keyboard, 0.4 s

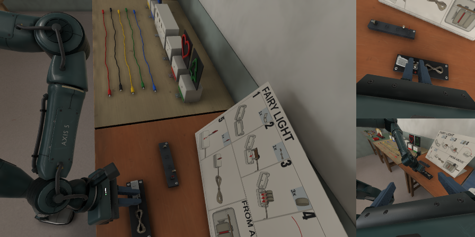R -255 320 -130, 41 35 84, 91 -21 -36, 110. L -49 547 146, 69 70 18, 25 0 -97, 13. Base. Camera 1390, 10 79 60, 99 -12 0

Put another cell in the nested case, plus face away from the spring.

L> d11 r26 w39
